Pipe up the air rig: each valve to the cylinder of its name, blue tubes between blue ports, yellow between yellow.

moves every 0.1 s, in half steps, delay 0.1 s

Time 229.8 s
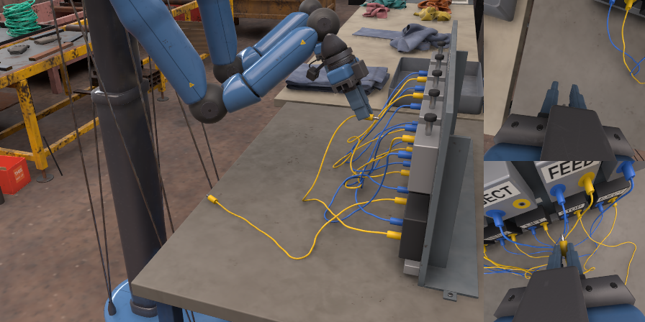C527 R572610521543587475451499413013e477602528 L575628645536593489470500405024e487611628

R569500532502482499500
R565512512502488499500
R556516494
R543512484499498498500
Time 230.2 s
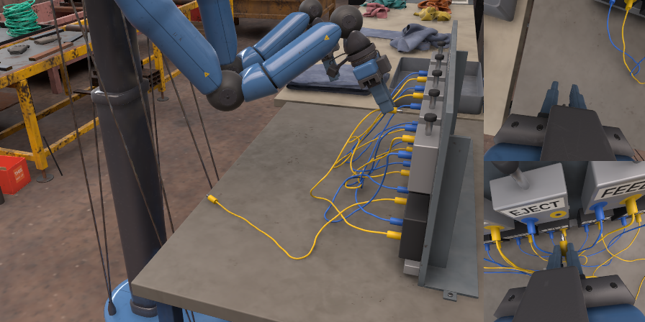C527 R588611527546587481462500408013e489594530 L575628645536593489470500405024e487611628

R528506484
R518502491
R507500495
R501498497
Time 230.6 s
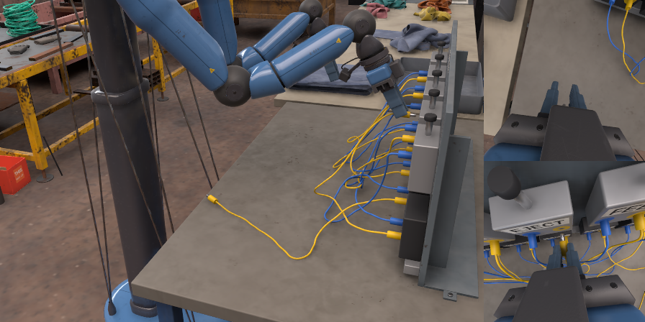C527 R593612525546587481462500407013e492592530 L575628644536593489470500405024e487611628

hold
hold
R503500497501502502500
R507498495502502504500
R510498494502500504500
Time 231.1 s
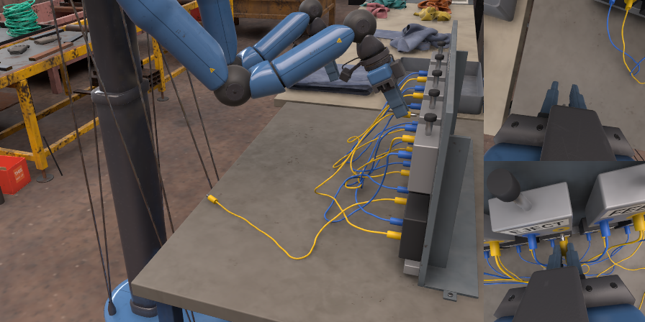C527 R593612524546587481462500408013e493592529 L575628645536593489470500405024e487611628

R511500495
R509500496
R511498495
R514498492
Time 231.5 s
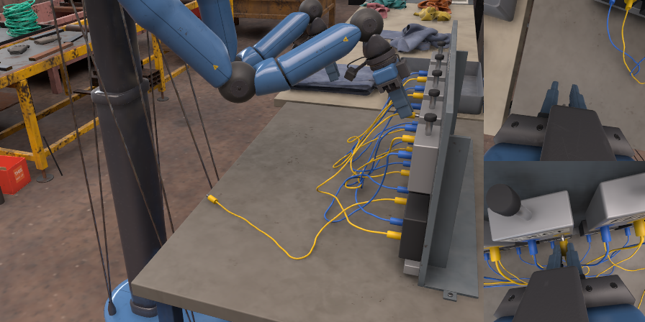C527 R596612524544588481462500408013e495589529 L575628645536593489470500405024e487611628

R516500491
R520500490 L502500499
R523500488
R527500487
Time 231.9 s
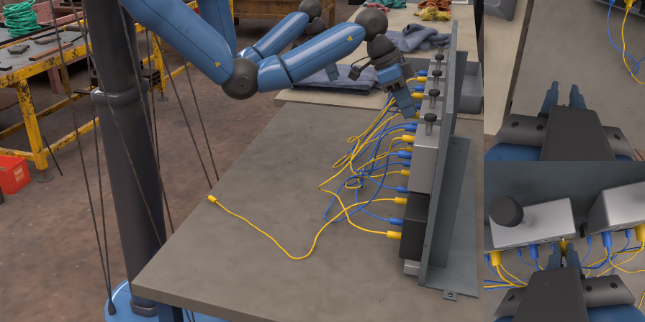C527 R598612523543588482462500408013e498587528 L574628645536593489470500405024e487611628

R527500487
R527500487
R525500488
R518500491
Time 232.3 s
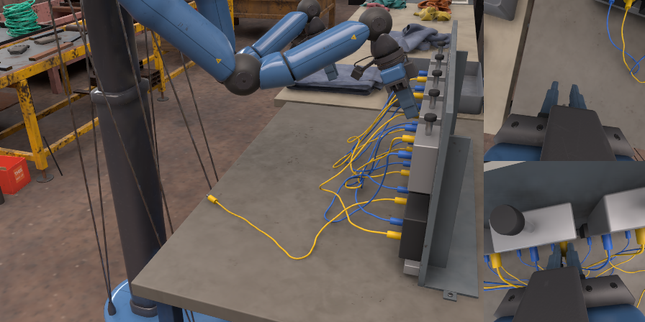C527 R599612522542589482462499407013e500585528 L573627645536592489470500405024e487611628

R508500494
R503500497
R497500499
R497498499
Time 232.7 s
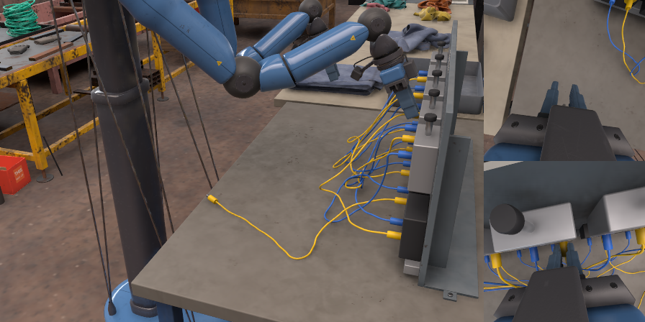C527 R599612522543588482462500407013e498587528 L575628645536593489470500405024e487611628

hold
hold
R497498499499502498511
hold
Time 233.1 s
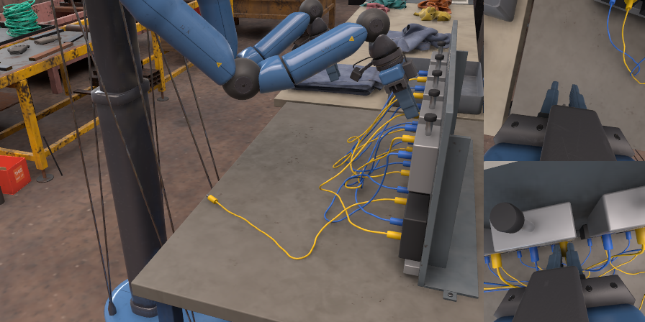C527 R599612522544588482462500408013e497588528 L575628645536593489470500405024e487611628

hold
R498498501500500500500
R494498502
R489494505
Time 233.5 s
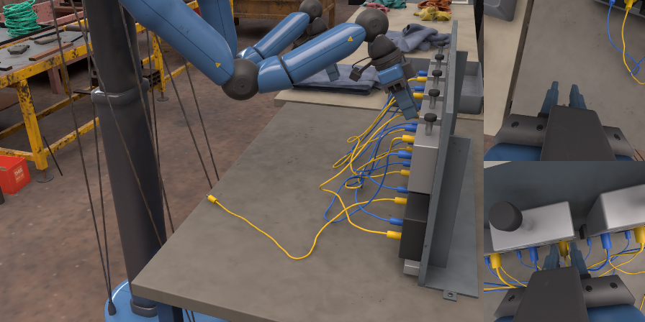C527 R598612522545587481461500408024e497588528 L575628645536593489470500405024e487611628

R478492509500498500500
R461490511501492502500
R444498512500482504500
R431510511500470506500
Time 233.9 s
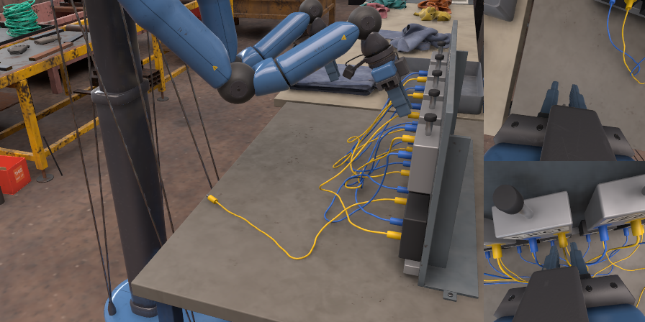C527 R592610524545588483466500406024e491593529 L575628645536593489470500405024e487611628

R421524507501460508500
R416534502499452509500
R416540500497446510500
R416542500496444510500
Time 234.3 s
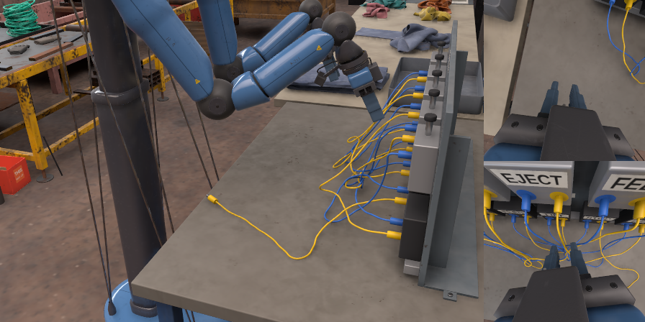C527 R576615526543590495493498400024e481600526 L575628645536593489470500405024e487611628

R414542501496444510500
R414540501495444509500
R414540501495444509500
R413542499494444507500
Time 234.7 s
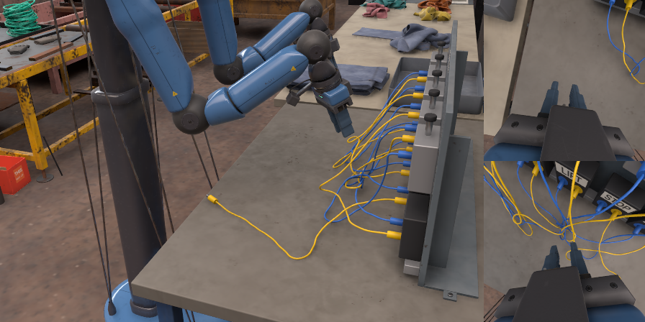C527 R555625526535593511541495409024e462608523 L575628645536593489470500405024e487611628

R414542496494446507500
R414540496492446507500
R415540498492444506500
R412540497491444504500
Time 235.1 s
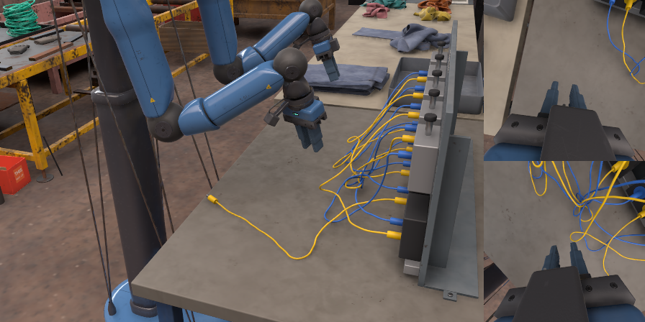C527 R538633525525595518571494430024e451611523 L575628645536593489470500405024e487611628

R414540496490446502500
R416540496490444502500
R416538496493444503500
R417534493494444502500
